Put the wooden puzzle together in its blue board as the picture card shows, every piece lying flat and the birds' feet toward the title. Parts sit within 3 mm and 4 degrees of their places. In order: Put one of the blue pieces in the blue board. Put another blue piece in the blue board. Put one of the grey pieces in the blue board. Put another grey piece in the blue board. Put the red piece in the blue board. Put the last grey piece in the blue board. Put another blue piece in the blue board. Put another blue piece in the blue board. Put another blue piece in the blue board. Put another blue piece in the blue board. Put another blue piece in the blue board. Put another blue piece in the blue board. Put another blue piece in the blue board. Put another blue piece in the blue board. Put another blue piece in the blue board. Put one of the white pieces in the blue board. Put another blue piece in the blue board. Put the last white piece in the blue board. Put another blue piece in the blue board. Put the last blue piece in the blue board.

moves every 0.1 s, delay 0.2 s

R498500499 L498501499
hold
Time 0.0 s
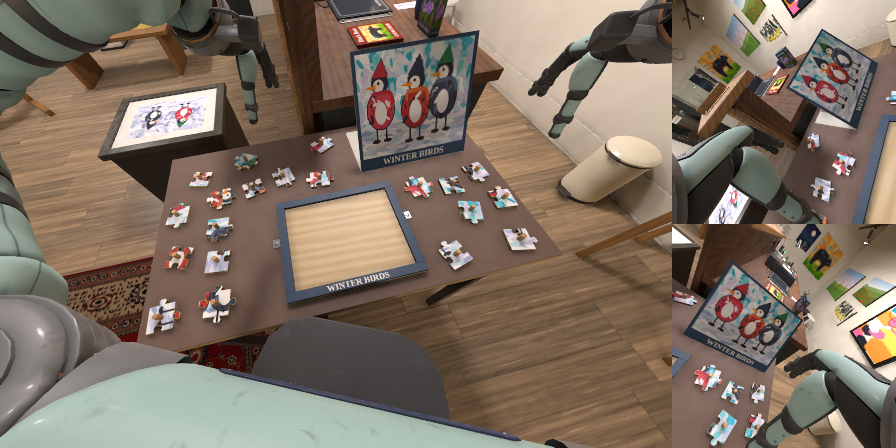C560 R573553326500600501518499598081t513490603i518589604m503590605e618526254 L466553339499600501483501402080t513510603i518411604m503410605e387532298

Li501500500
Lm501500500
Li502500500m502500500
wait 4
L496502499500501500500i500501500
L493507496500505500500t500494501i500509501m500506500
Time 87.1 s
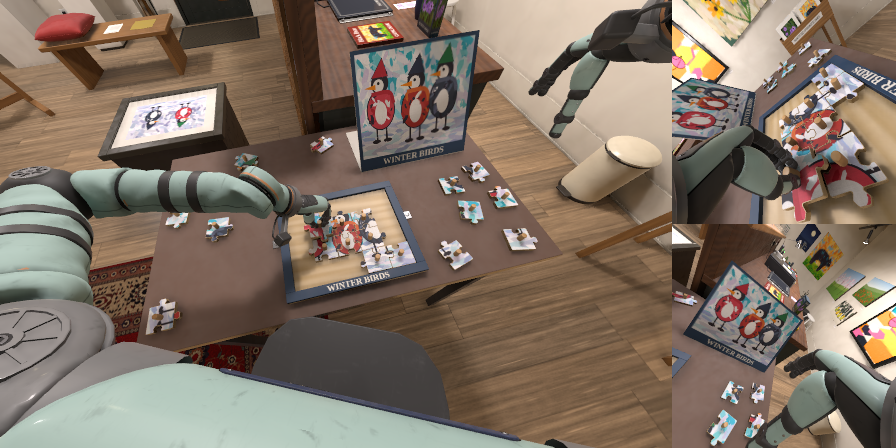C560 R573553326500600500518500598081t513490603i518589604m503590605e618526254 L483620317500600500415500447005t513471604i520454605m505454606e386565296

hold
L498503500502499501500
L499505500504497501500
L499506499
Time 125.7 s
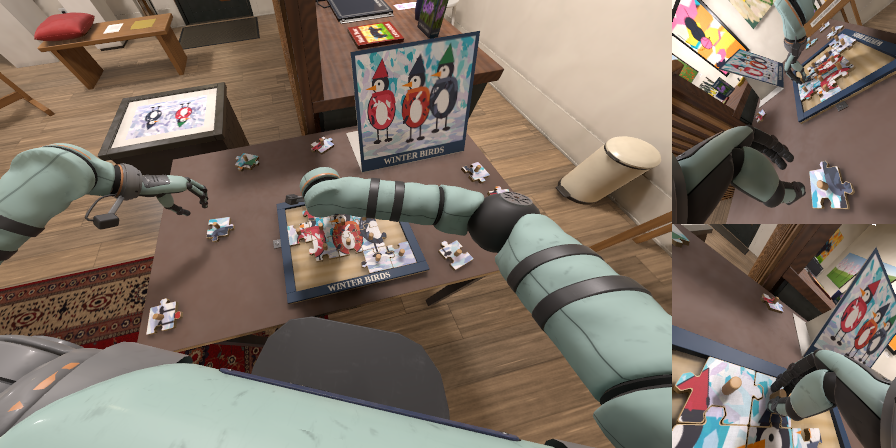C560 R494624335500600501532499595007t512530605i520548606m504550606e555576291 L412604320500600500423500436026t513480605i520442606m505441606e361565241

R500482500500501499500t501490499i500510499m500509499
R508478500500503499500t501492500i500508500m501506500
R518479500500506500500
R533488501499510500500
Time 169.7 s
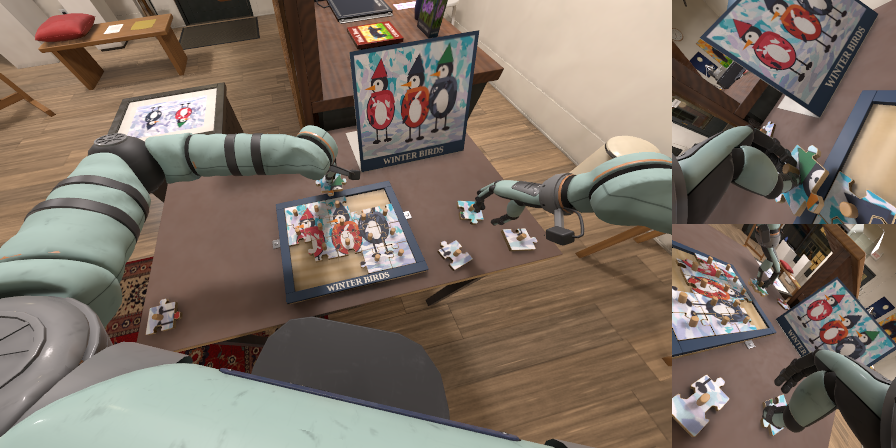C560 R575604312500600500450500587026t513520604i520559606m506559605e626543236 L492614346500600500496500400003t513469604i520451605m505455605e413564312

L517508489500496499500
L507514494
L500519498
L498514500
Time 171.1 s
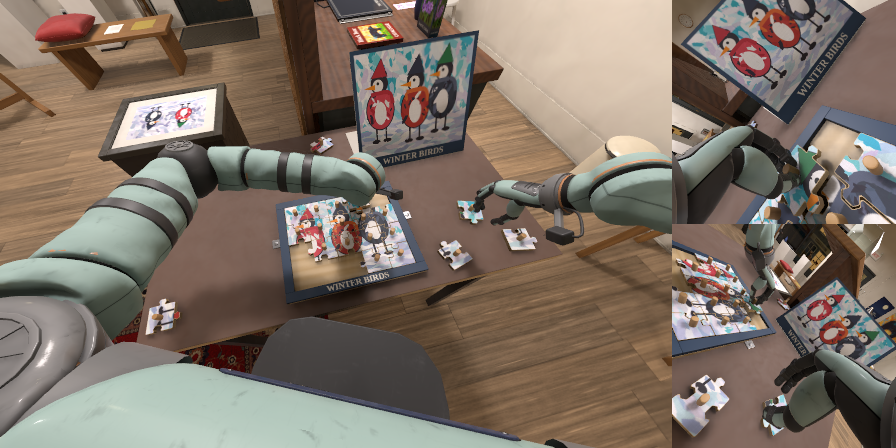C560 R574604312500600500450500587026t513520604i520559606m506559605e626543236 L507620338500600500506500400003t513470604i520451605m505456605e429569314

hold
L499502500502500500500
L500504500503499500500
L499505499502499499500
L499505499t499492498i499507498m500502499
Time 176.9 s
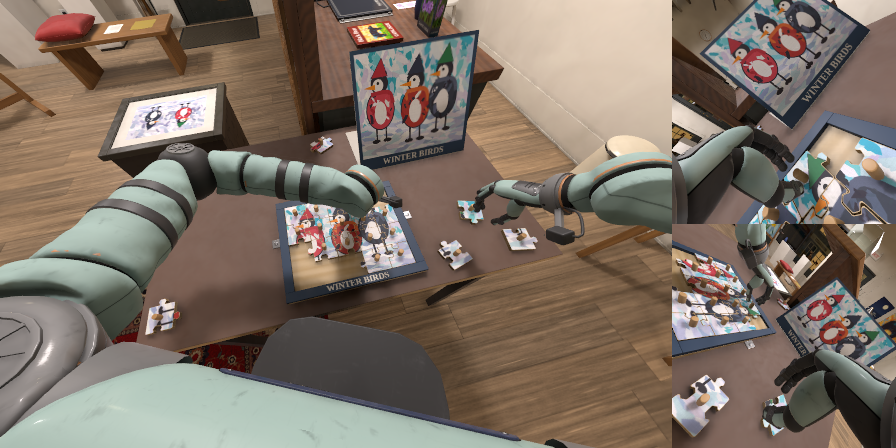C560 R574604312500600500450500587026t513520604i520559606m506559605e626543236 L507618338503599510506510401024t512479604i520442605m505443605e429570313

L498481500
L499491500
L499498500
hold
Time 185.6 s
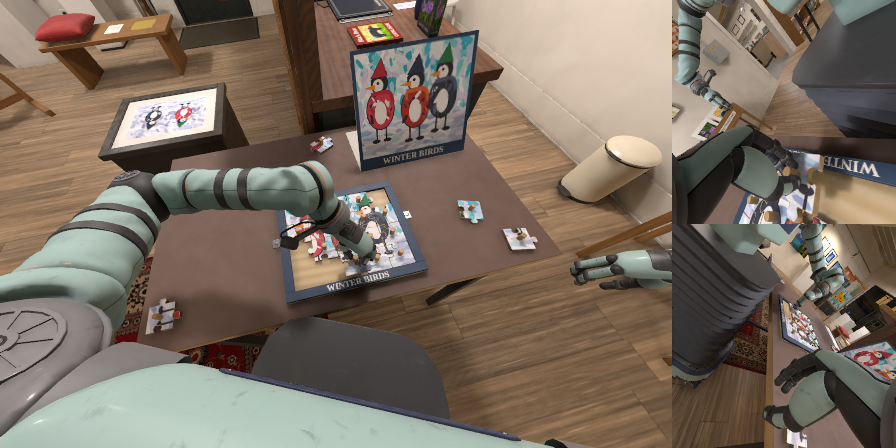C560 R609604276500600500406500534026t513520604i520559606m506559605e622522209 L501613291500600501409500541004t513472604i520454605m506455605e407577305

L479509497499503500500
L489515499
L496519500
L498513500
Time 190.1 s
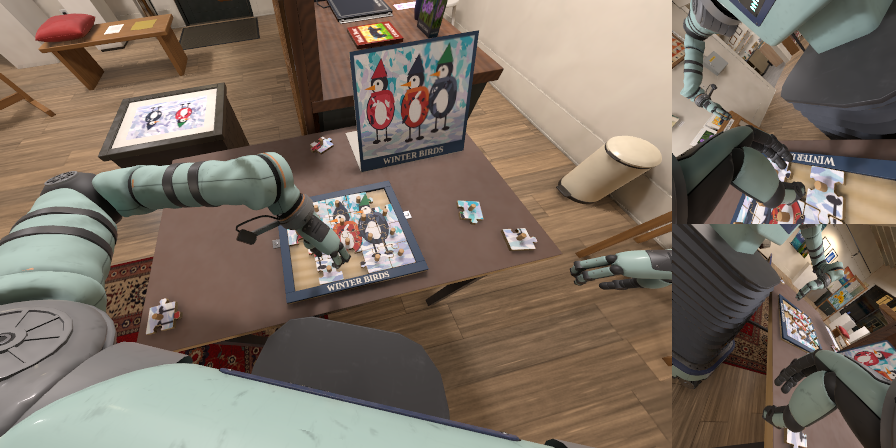C560 R609604276500600500406500534026t513520604i520559606m506559605e622522209 L489607290502600500411502545027t513480604i520441605m505441606e392571299

Le528541493
Le530538492
L499501500500499500500e526525497
Le519509504
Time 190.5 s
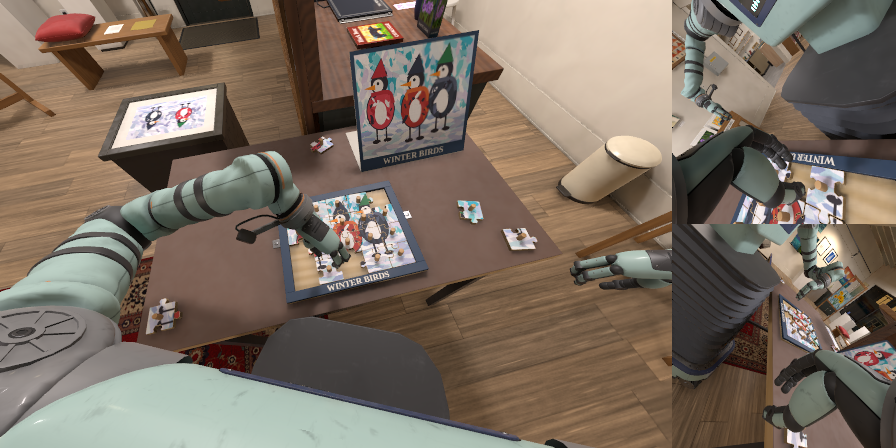C560 R609604276500600500406500534026t513520604i520559606m506559605e622522209 L489607290503600500411502545027t513480604i520441605m505441606e396587293

hold
hold
R497500501 L496501500
R494501507500501500500 L489501503500497500500
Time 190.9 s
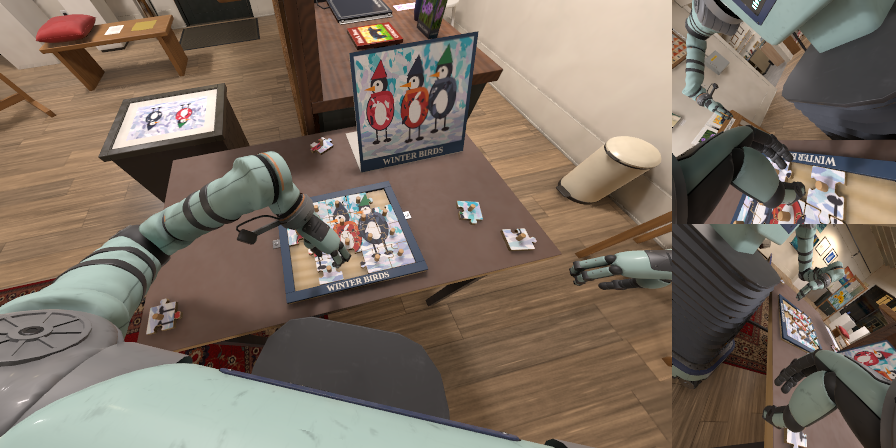C560 R609605276500600500406500534026t513520604i520559606m506559605e622522209 L489607290502600500410502544027t513480604i520441605m505441606e400594290

R491503514500503500500 L480501507500492500500
R485506525500506499500 L467500512500487500500
R480507536500508499500 L455500517499482500500e471492481
R478508543500510500500 L447500520499478500500e467491473
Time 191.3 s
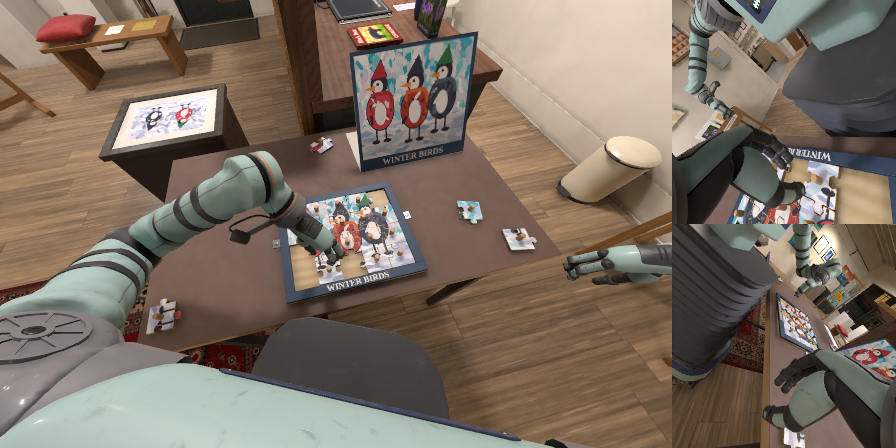C560 R607605279500600500407500536026t513520604i520559606m506559605e623524212 L485607292502600500408502539027t513480604i520441605m505441606e395593287

R477509545500511500500e504517536 L444500521499477500500e468487470
R476509546501511500500 L443500521499477501500e472484469
R476509547501511500500 L443500521500476501500e477484469
R475510546500511500500 L442500521500476501500e481486470
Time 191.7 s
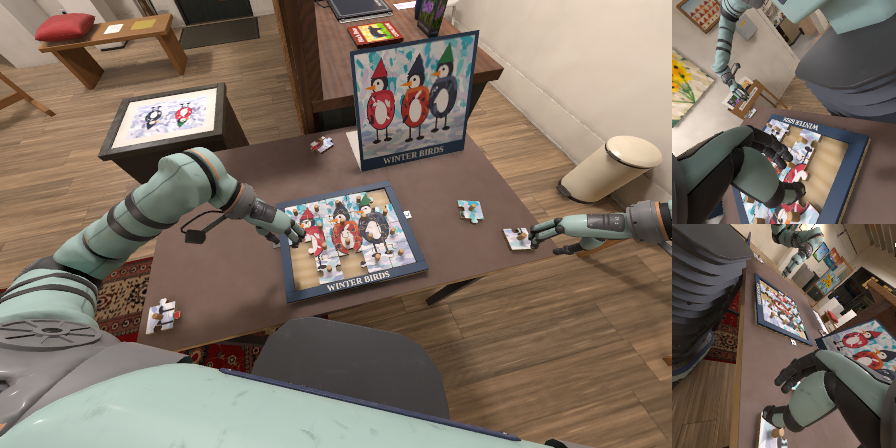C560 R599608297500600499413500549026t513520604i520559606m506559605e626530225 L464606300503600500400503509027t513480604i520441605m505441606e377587270

R476509546500511499500 L442500522500476501500e486488475
R478508543501510499500 L443500522500476501500e490490478
R480508537501509499500 L444500522500477501500e493491483
R484505526501507499500 L448500520500478501500e495492489
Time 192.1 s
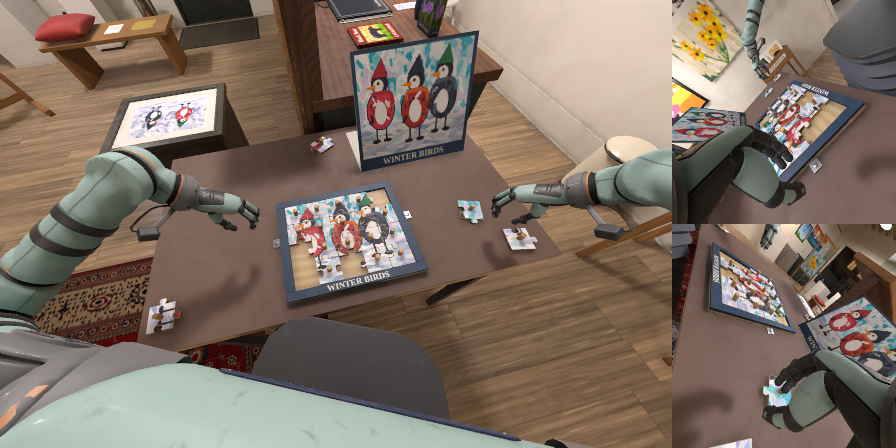C560 R589612318499600499422500563026t513520604i520559606m506559605e623536244 L439605310502600500404502472027t513480604i520441605m505441606e367582252

R489503516501504500500 L454500517500480501500e497494494
R494502507 L466500512500486501500e498495499
L478501508500491501500
L489501504500495501500
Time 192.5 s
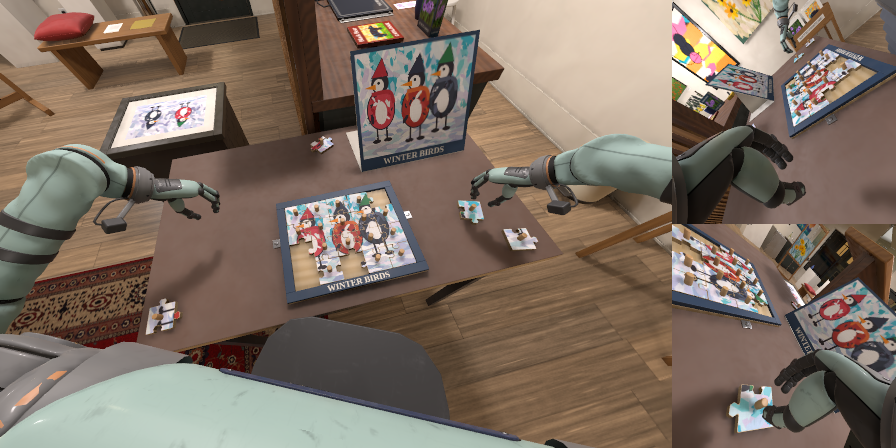C560 R583615330500600500429500570026t513520604i520559606m506559605e619538255 L417604318501600500418501442027t513480604i520441605m505441606e365580242

hold
L498501500
hold
R497502499
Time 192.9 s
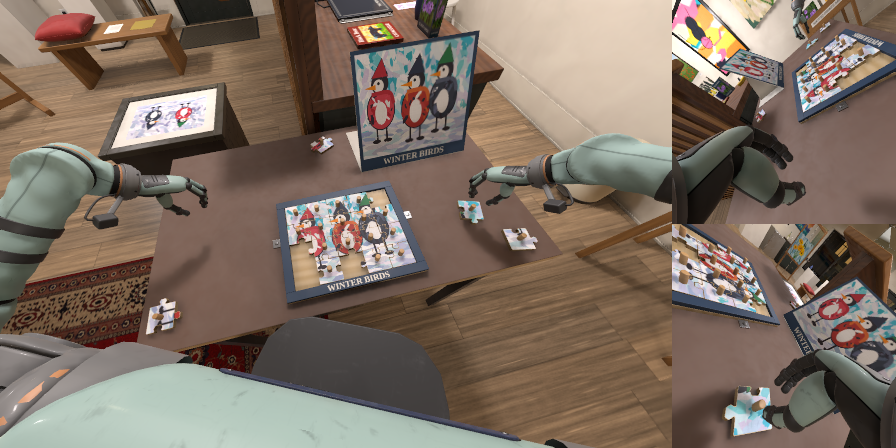C560 R583615331499600500429500570026t513520604i520559606m506559605e619538255 L411604320500600500423500436027t513480604i520441605m505441606e365580241

R498514500
R498526500500501499500
R498526499
R497519499
R497509498
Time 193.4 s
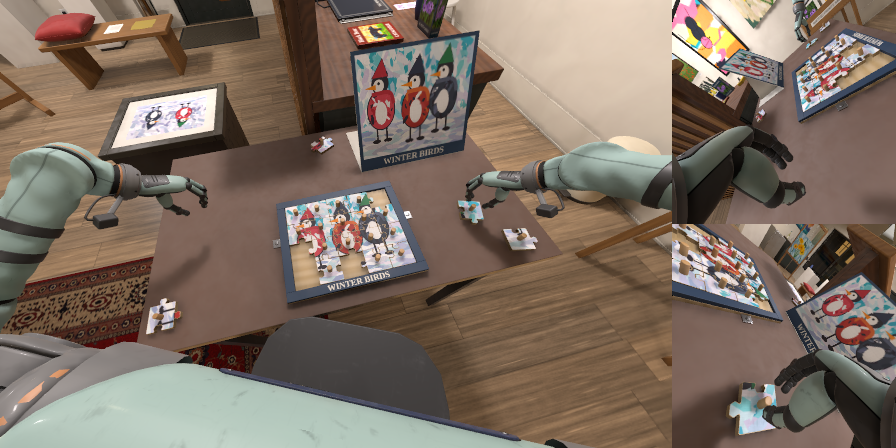C560 R583621332500600500429500571026t513520604i520559606m506559605e619541257 L411604321500600500423500436027t513480604i520441605m505441606e365580241

R497502498
hold
hold
Rt500503500i500496500m500497500
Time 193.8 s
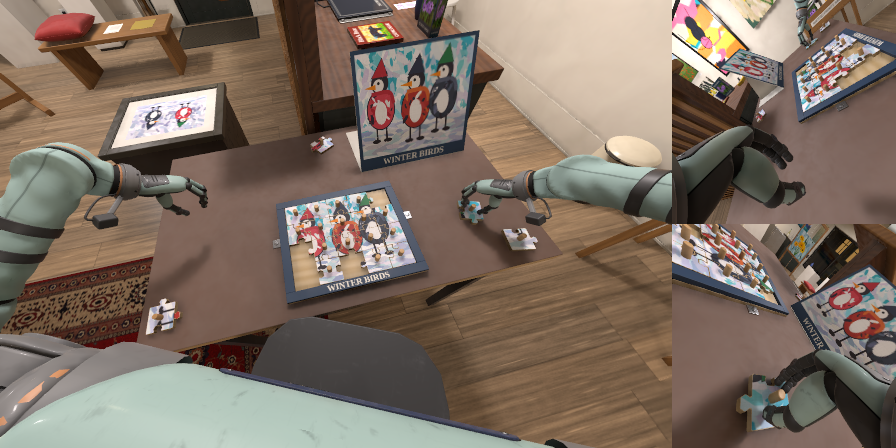C560 R583626331500600500429500571026t513520604i520559606m506559605e618544258 L411604320500600500423500436027t513480604i520441605m505441606e365580241

Rt500505500i500494500m500495500
Ri500494500m500495500
Rt499504500i500494500m500495500
Rt499504500i500494500m500495500
Rt500504500i500494500m500495500
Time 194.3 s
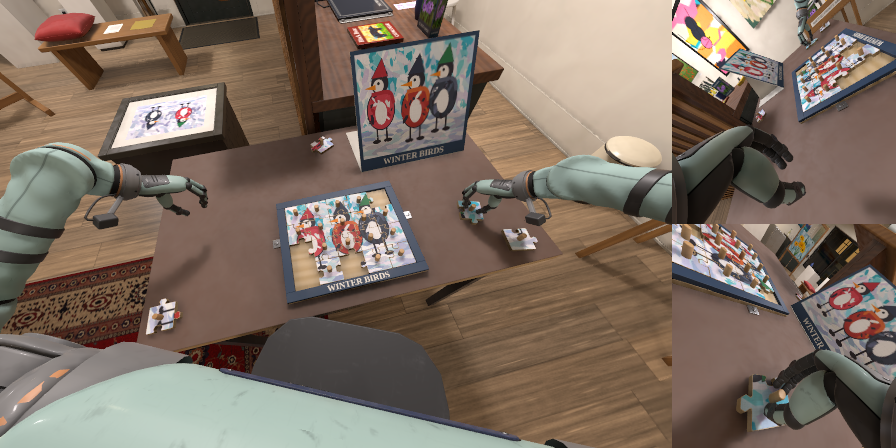C560 R583626331500600500429500571018t513524604i520554606m506554605e618544258 L411604320500600500423500436027t513480604i520441605m505441606e365580241

Rt500504500i500494500m500495500
Rt500504500i500493499m500495500
Rt500499500i500496499
Rt500504499m499498499
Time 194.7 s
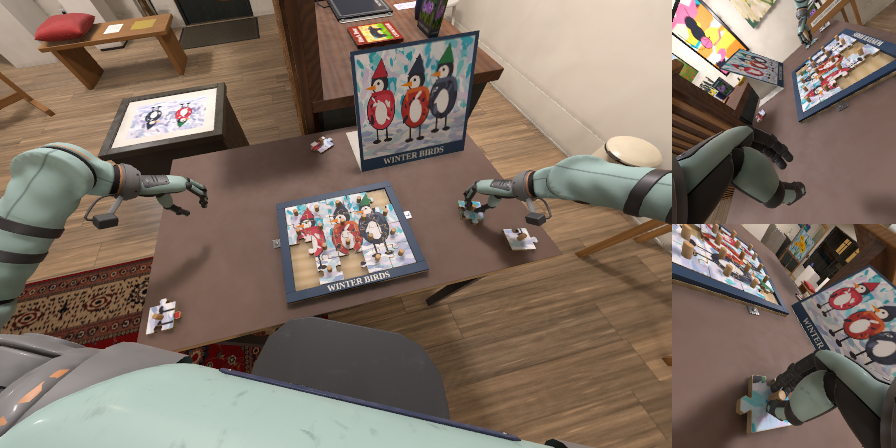C560 R583626331500600500429500571008t513528604i520547606m506549605e618544258 L411604320500600500423500436027t513480604i520441605m505441606e365580241

Rt501510497i499497499m499498498
Rt501512496m500497497
Ri498495498m500495498
Rt501509497
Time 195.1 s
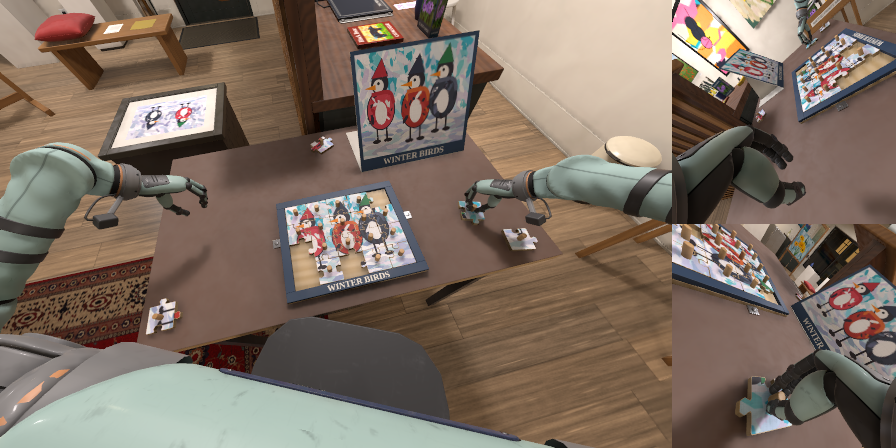C560 R583626331500600500429500571005t512528605i520545606m505547605e618544258 L411604320500600500423500436027t513480604i520441605m505441606e365580241

hold
Ri499495498
hold
hold
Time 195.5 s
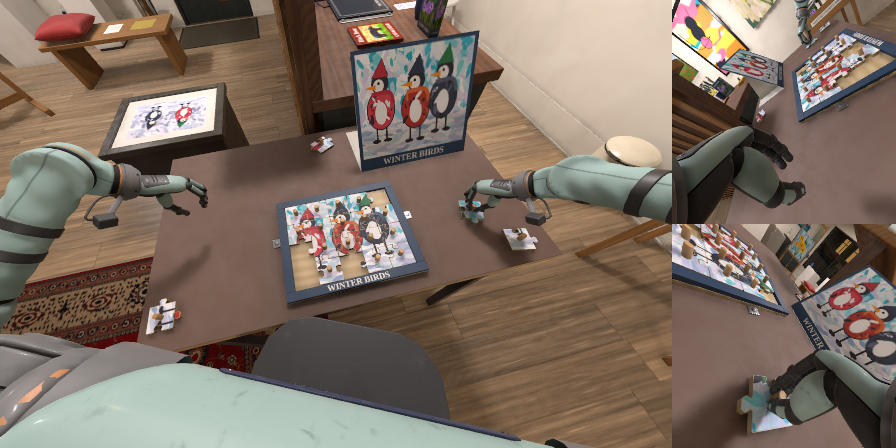C560 R583626332500600500429500571004t513529604i520544606m505547605e618544258 L411604320500600500423500436027t513480604i520441605m505441606e365580241

R498499499
R497497499
R497492499
R496487499
R489479500500498500500
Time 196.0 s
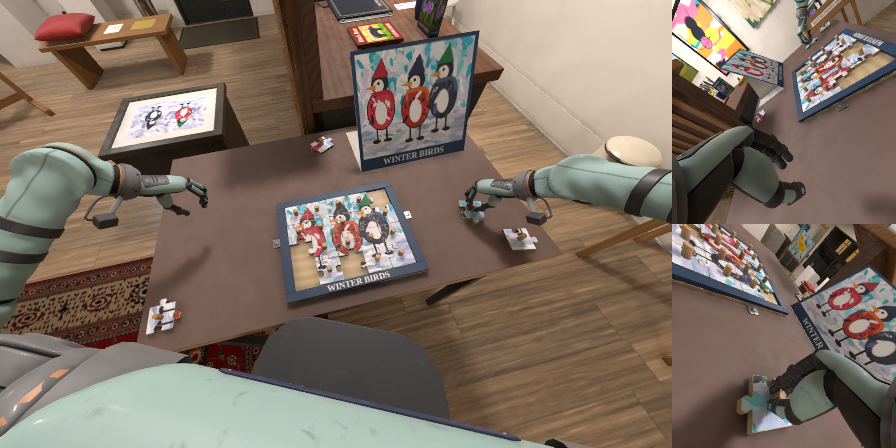C560 R583626332500600500429500571004t513529604i520544605m505547606e618544258 L411604320500600500423500436027t513480604i520441605m505441606e365580241

R481475501500497500500
R468479504500496500500e495491508
R457487506499494500500
R450493507499492500500
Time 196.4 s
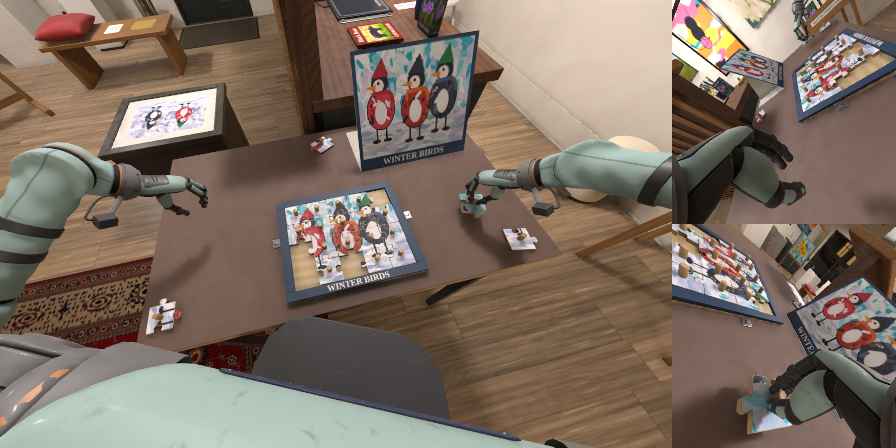C560 R580617332500600501428500569004t513529604i520544605m505547606e618540258 L411604320500600500423500436027t513480604i520441605m505441606e365580241

R447498507500492500500
R446500508500492500500
R446501508500491500500e480506524
R446500507501491500500
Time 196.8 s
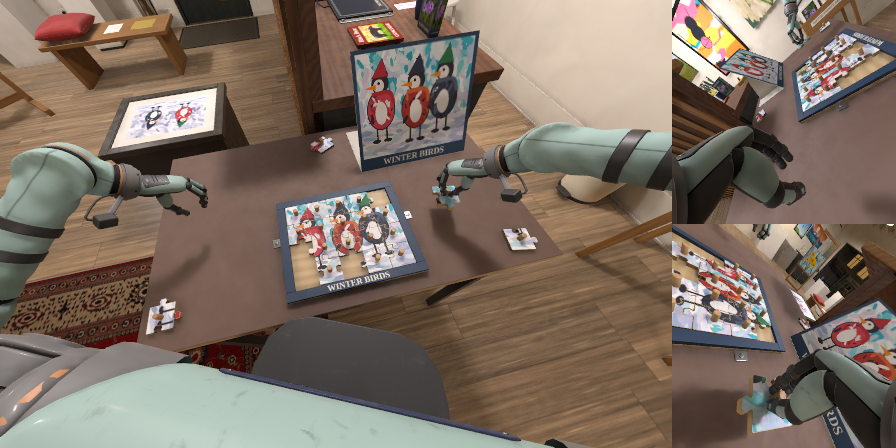C560 R560613335500600500421500561004t513529604i520544605m505547606e611537268 L411604320500600500423500436027t513480604i520441605m505441606e365580241

R447500507501492500500
R451500506500493501500
R457501505500494501500
R468503504501495500500
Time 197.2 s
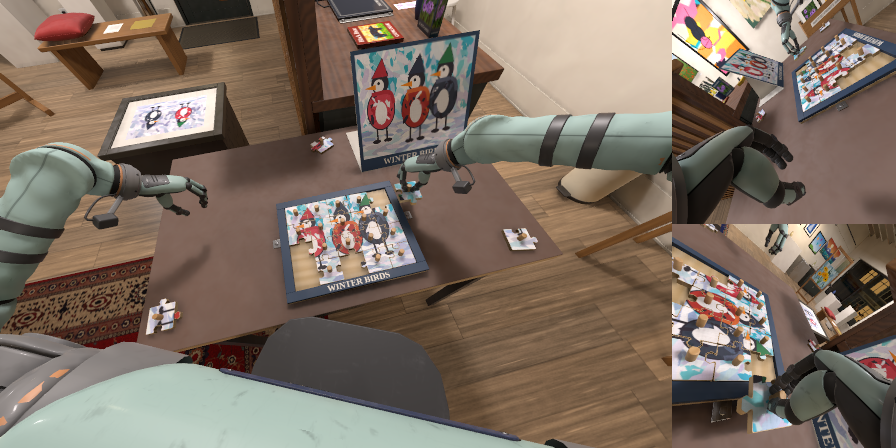C560 R537614339501600500413501550004t513529604i520544605m505547606e598538281 L411604320500600500423500436027t513480604i520441605m505441606e365580241

R478507501501497500500
R489514499m500494497e501512500
R496519499e504513498
R499513499500500500500
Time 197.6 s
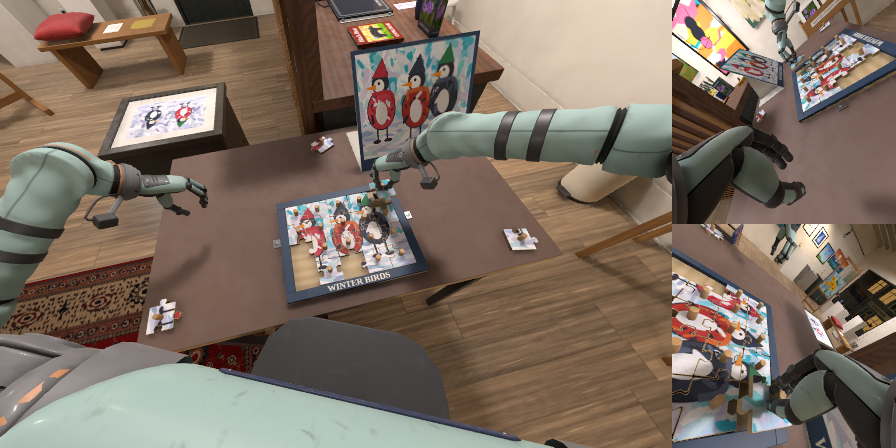C560 R523615341500600500410500543004t513529604i520544605m505547606e589541288 L411604320500600500423500436027t513480604i520441605m505441606e365580241

R499504499
hold
hold
R500502499502501502500
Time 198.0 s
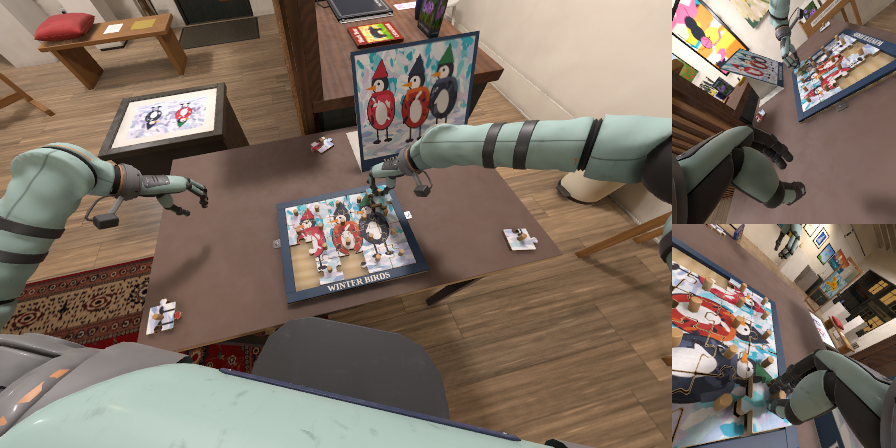C560 R522620341500600500410500543004t513529604i520544605m506547605e587544289 L411604320500600500423500436027t513480604i520441605m505441606e365580241

R501505499503501504500
R500505499
R499504499
R498505499
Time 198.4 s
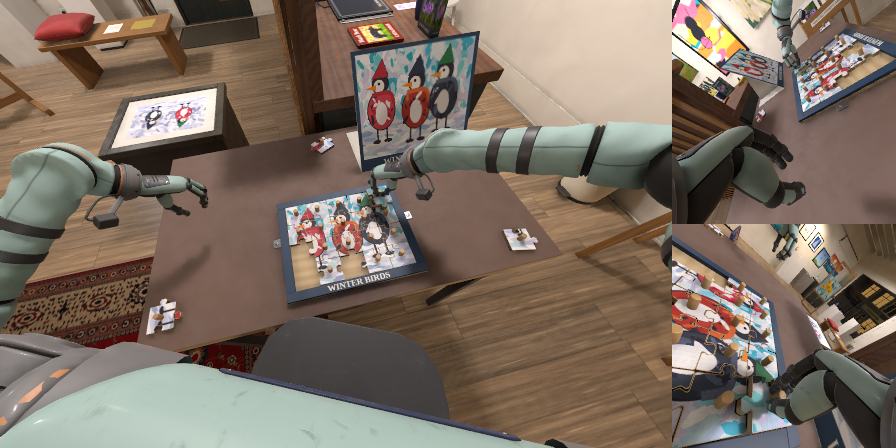C560 R523622342496600502410496544004t513529604i520544605m506547605e589545288 L411604320500600500423500436027t513480604i520441605m505441606e365580241

R497505499
R497506498
R497508498
hold
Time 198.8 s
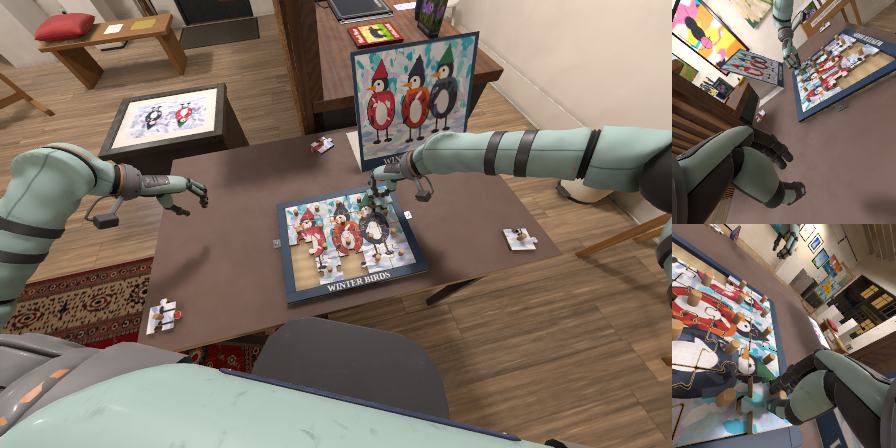C560 R522623342496600503410495544004t513529604i520544605m506547605e589547288 L411604321500600500423500436027t513480604i520441605m505441606e365580241

hold
hold
R499499499
R499495499
R499491499
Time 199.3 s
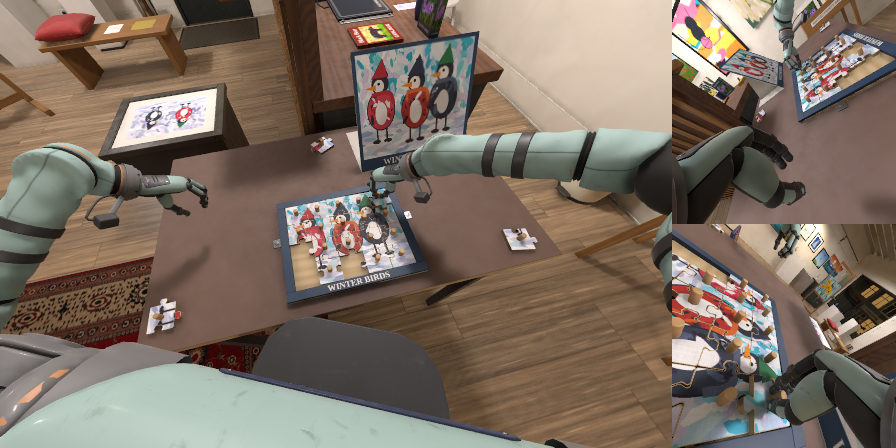C560 R522624342497600503410496544004t513529604i520544605m506547606e588547288 L411604321500600500423500436027t513480604i520441605m505441606e365580241

R498490498
R498494498
hold
hold
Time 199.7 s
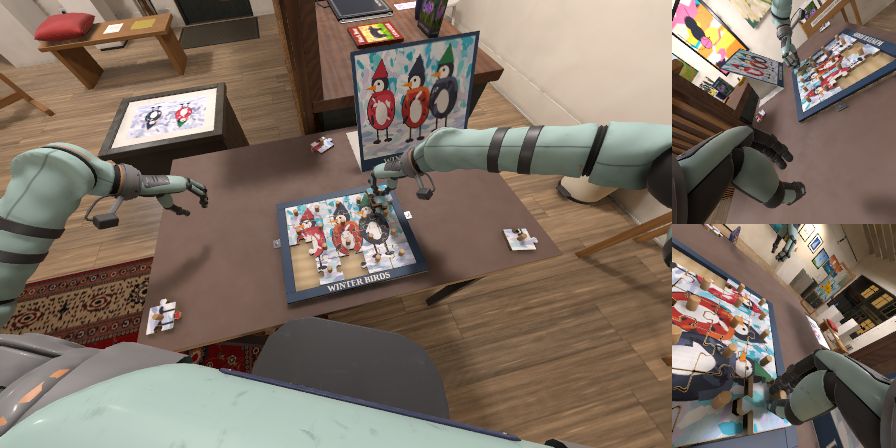C560 R522620342496600503410496544004t513529604i520544605m506547605e589545288 L411604320500600500423500436027t513480604i520441605m505441606e365580241

hold
R498504498503500502500
R498507497505501504500
R498506497t502509498i499496499m499493497
R498504497
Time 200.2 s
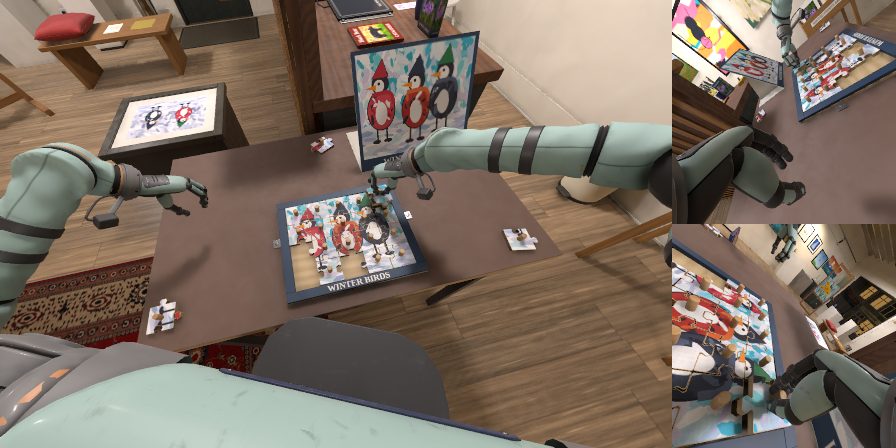C560 R522621342495600504410494544004t513529604i520544605m506547605e590546287 L411604320500600500423500436027t513480604i520441605m505441606e365580241

R498503498
R498502500
hold
hold
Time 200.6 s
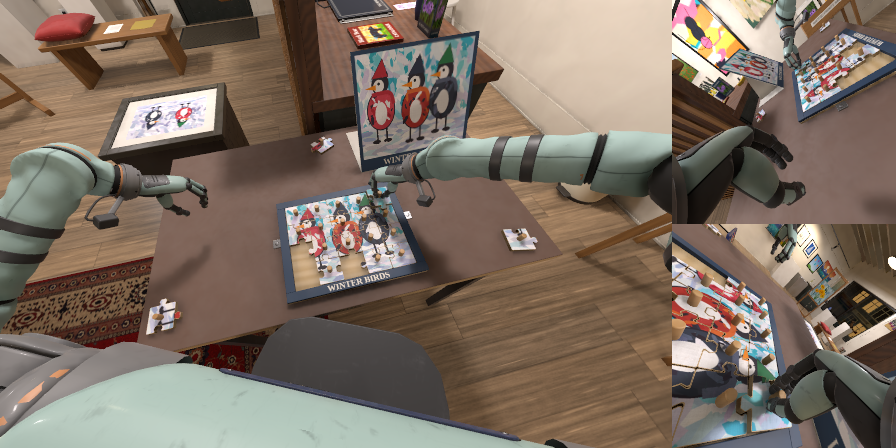C560 R522622341493599507411490544004t513529604i521544606m505546605e591547287 L411604320500600500423500436027t513480604i520441605m505441606e365580241

R497501499
hold
R497501498
hold
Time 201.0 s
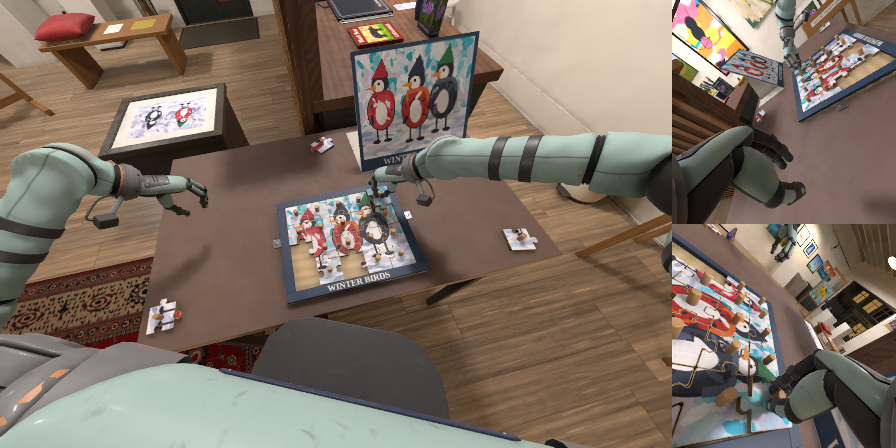C560 R522623342493599507411490544004t514529605i521544606m505546605e591547287 L411604320500600500423500436027t513480604i520441605m505441606e365580241

hold
R498501497
R499501497t500510497
hold
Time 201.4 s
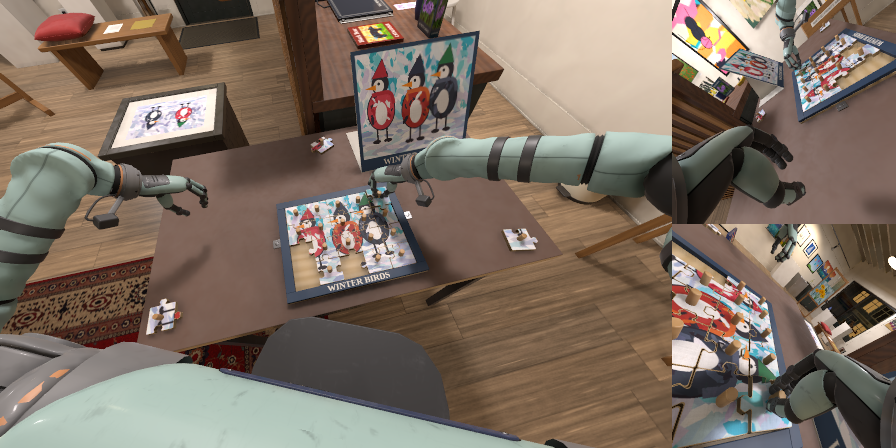C560 R522623342493599507411490544004t514529605i521544606m505546605e591547287 L411604320500600500423500436027t513480604i520441605m505441606e365580241

R498502499
R498504500
R498504500
R498504499
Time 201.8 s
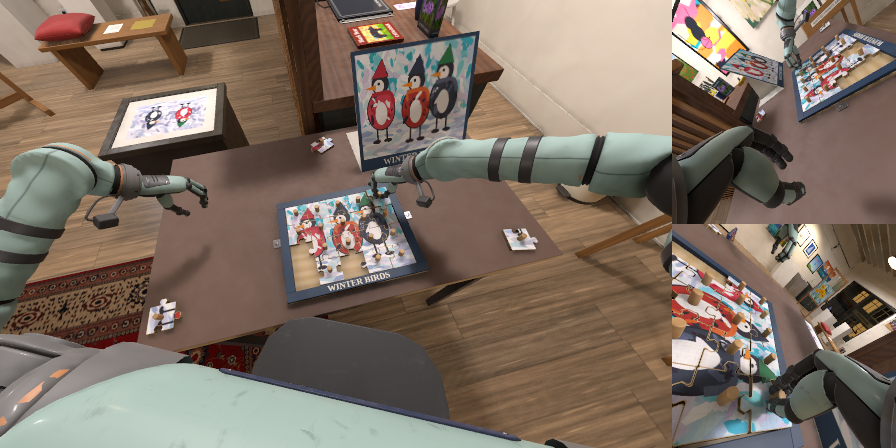C560 R522623341493599507411490544004t513529605i521544606m505546605e591548287 L411604320500600500423500436027t513480604i520441605m505441606e365580241

hold
hold
hold
hold
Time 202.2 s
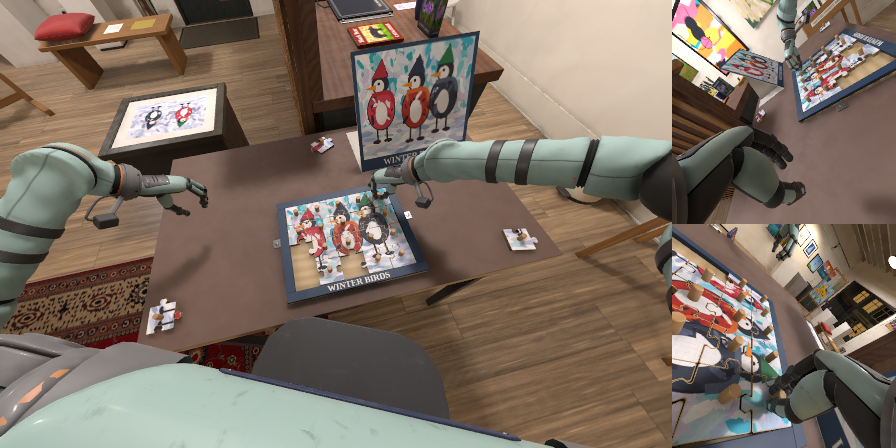C560 R522624342493599507411490544004t513529605i521544606m505547605e591549287 L411604320500600500423500436027t513480604i520441605m505441606e365580241

hold
R498501498
hold
R498501498
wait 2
R498501498500499500500t500505498i499498499m500497498
Rt501500500i500499500m500499500
Rt500499500i500501500m500501500
Rt500498500i500502500m500501500
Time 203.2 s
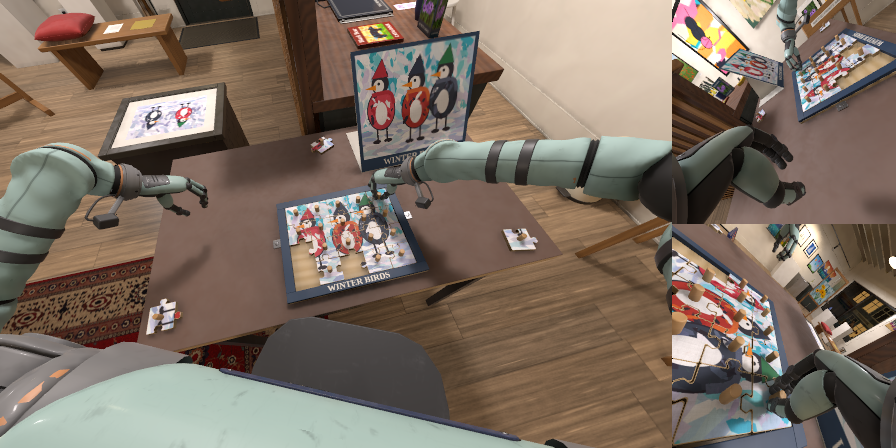C560 R522625342493600507410490544004t513529604i521544606m505547606e591549287 L411604320500600500423500436027t513480604i520441605m505441606e365580241

Rt500498500i500503500m500502500
R497498499t500497500i500503500m500503500
R498489499t500491500i500511499m500510499
R499481498500501500500t500491500i500513500
